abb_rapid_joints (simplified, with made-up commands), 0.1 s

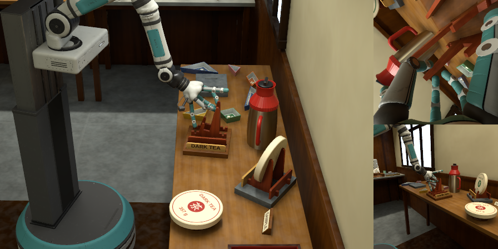R joints -6 52 114 -4 -40 -89, 702 75 967, 80 12 -58, -15 99 0, 27, tips 0 -22 147, 113 -36 129, 13 18 147, -13 17 147, -113 -37 129. Torso joints 836. Base. Camera 1209 -1984 2203, -25 81 -53, 96 29 0
MoveAbsJ [-5.5,51.6,113.8,-4.2,-40.0,-88.8], v10, fine, tool0;
g_MoveTo 27.1;
Set_thumb [0.0,-21.8,146.8];
Set_index [112.7,-36.5,129.0];
Set_middle [12.5,17.6,146.8];
Set_ring [-12.6,17.1,146.8];
Set_little [-113.2,-36.7,128.9];
Set_torso [835.9];
Set_base [0.0,0.0,0.0];

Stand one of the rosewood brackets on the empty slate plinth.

MoveAbsJ [-5.6,53.3,111.4,-4.1,-39.4,-88.8], v100, fine, tool0;
g_MoveTo 27.6;
Set_thumb [0.0,-21.9,146.9];
Set_index [113.0,-36.5,128.7];
Set_middle [12.7,18.0,146.9];
Set_ring [-12.8,17.4,146.9];
Set_little [-113.3,-36.6,129.0];
